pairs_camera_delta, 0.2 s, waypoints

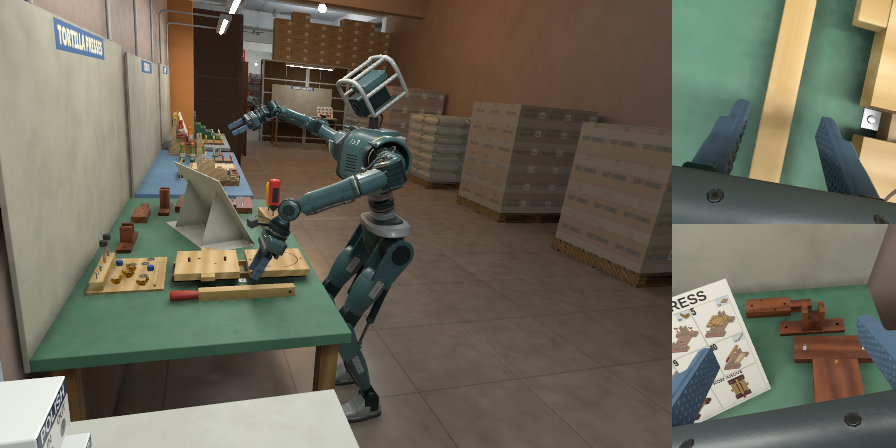R -465 -425 1945, -87 48 -12, -35 -42 84, 110. L -235 136 1249, -50 85 13, -29 -31 90, 54. Base. Camera 1387, 8 -95 -29

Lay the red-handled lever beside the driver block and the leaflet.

R: position x=+0 y=+0 z=+0 | L: position x=+0 y=+0 z=+0 rotation rx=-0.1 ry=+0.0 rz=+0.1
